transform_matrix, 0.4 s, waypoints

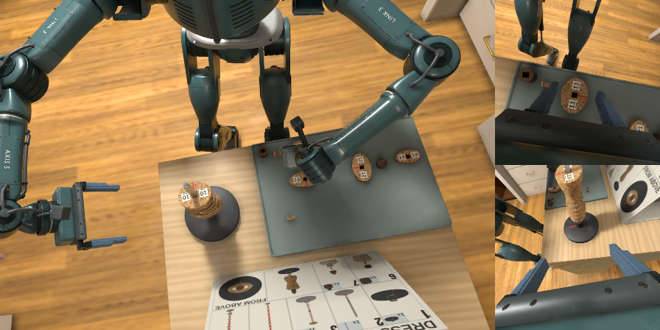R 563 -209 185, -21 67 -71, 96 30 0, 110. L 349 208 61, -54 -9 -84, -17 99 1, 68. Base. Camera 694 152 900, -33 -10 -94, -4 100 -9
right matrix: -0.207 0.955 -0.211 0.563 0.679 0.296 0.672 -0.209 0.704 -0.005 -0.710 0.185; gripper: 0.110
left matrix: -0.824 -0.171 -0.540 0.349 -0.146 0.985 -0.089 0.208 0.547 0.005 -0.837 0.061; gripper: 0.068
base: 0.000 0.000 0.000

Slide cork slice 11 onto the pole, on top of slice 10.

left matrix: -0.826 -0.171 -0.536 0.349 -0.144 0.985 -0.092 0.207 0.544 0.001 -0.839 0.024
